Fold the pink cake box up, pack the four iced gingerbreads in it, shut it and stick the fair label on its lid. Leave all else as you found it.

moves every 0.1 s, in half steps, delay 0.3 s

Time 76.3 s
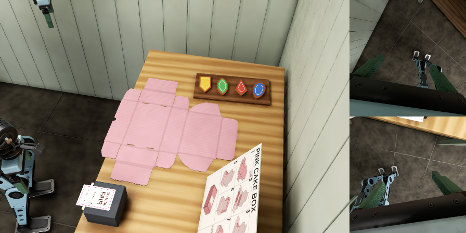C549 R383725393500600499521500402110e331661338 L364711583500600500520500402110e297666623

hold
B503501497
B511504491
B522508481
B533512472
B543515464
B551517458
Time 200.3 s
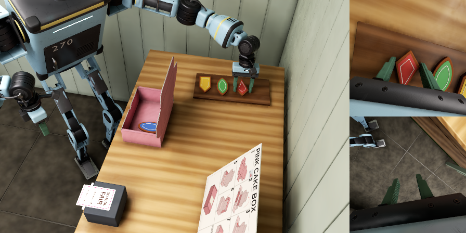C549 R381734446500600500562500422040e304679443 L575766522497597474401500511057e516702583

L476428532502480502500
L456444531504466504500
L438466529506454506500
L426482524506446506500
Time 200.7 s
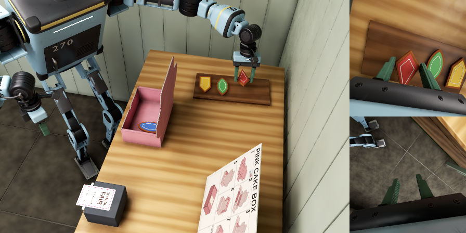C549 R381734446500600500562500422040e304679443 L575753528498597474400500509057e518695593

L417494518506440506500
L417498518506440506500
L417498518507440508500
L417498520507438508500e494490527
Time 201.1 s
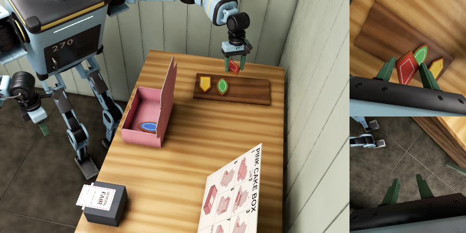C549 R381734446500600500562500422040e304679443 L563745534503598478403498476057e518691611

L417496520508438505500e494490525
L415496520508438505500e495492518
L413498518507438508500
L411498519507440508500
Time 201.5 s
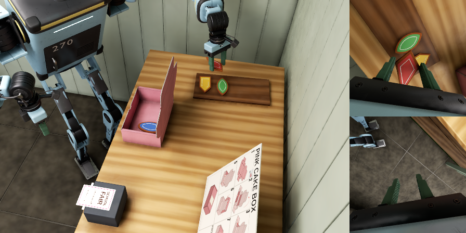C549 R381734446500600500562500422040e304679443 L545744538508599486424496435057e516690620

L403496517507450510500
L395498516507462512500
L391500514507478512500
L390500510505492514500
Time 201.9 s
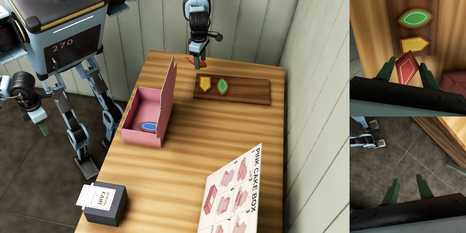C549 R381734446500600500562500422040e304679443 L526743543508600495461498408057e515689624

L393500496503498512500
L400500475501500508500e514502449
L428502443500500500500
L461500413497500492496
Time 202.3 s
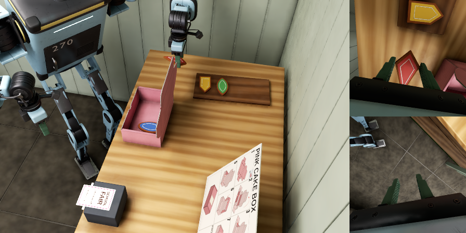C549 R381734446500600500562500422040e304679443 L502743546501600500479500402057e515690623

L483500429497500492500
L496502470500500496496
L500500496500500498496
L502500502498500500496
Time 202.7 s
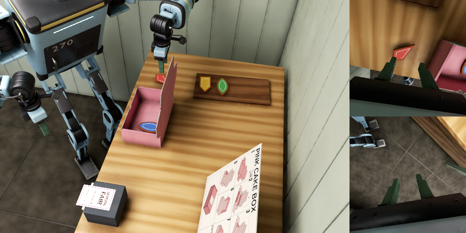C549 R381734446500600500562500422040e304679443 L487743535501600500479500402052e519691606

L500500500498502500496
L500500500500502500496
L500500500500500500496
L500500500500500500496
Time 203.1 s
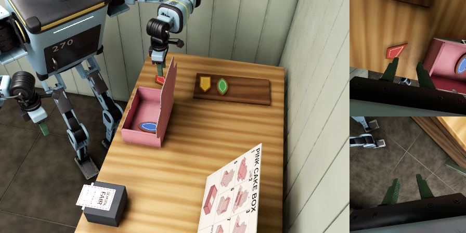C549 R381734446500600500562500422040e304679443 L486743531503600499480500402044e519692601

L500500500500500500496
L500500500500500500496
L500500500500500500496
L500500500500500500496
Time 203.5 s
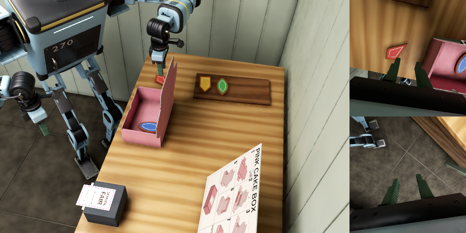C549 R381734446500600500562500422040e304679443 L486743531503600499479500402036e519692601

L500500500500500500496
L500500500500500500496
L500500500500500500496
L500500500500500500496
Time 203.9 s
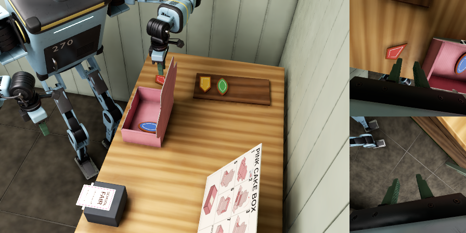C549 R381734446500600500562500422040e304679443 L486743531503600499479500402028e519692601

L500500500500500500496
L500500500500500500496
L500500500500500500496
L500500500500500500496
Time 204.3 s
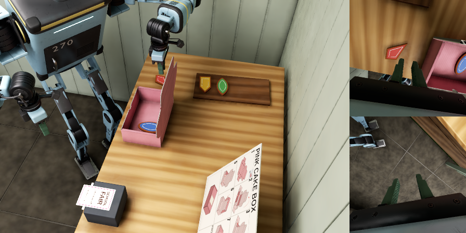C549 R381734446500600500562500422040e304679443 L486743531503600499479500402020e519692601

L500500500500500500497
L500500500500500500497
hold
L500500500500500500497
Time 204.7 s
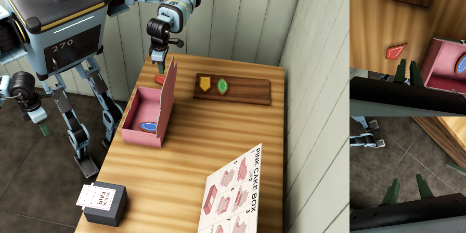C549 R381734446500600500562500422040e304679443 L486743531503600499479500402012e519692601

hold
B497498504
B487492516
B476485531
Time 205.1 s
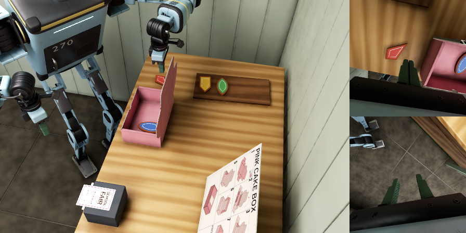C549 R381734446500600500562500422040e304679443 L486743531503600499479500402000e519692601

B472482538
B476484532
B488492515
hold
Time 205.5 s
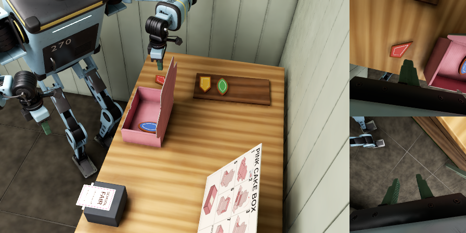C549 R382734448499600500566500425040e305679441 L483743538503600500484500401000e512692610

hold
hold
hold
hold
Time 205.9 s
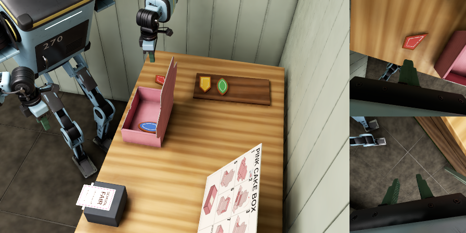C549 R381734451500600500570500429040e305679440 L476742547504600499489500401000e501692620

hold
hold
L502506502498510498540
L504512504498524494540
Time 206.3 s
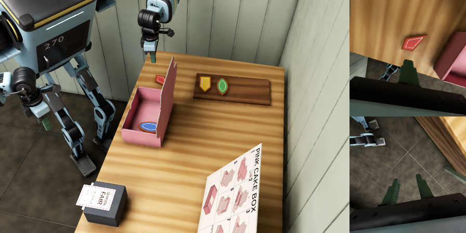C549 R381734451500600500570500429040e305679440 L476743547503600500489500401000e502692620

L508518505495534492540
L510522503493542490540
L510524503493548488540
L510526505493550486500
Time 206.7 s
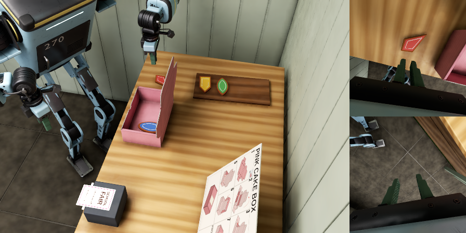C549 R381734451500600500570500429040e305679440 L477744547504600498484499401012e502692621

L510526505493550486500
L508524505493546488500
L508520503493540490500
L506516502495534492500
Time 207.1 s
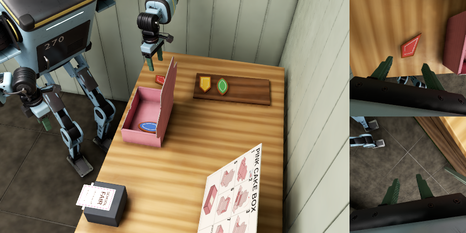C549 R381734451500600500570500429040e305679440 L479749548512599490448498415074e501694626

L504514502498526494500
L504510502498518496500e497494512
L502504502498510498500
hold
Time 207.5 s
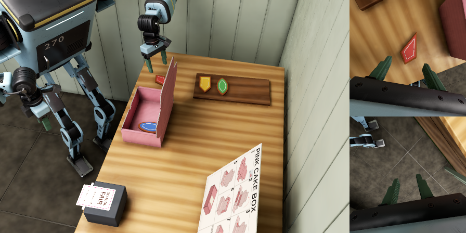C549 R381734451500600500570500429040e305679440 L481753549515597482426499433074e499695632

hold
hold
L504522496500500500497
L507544489500498500497
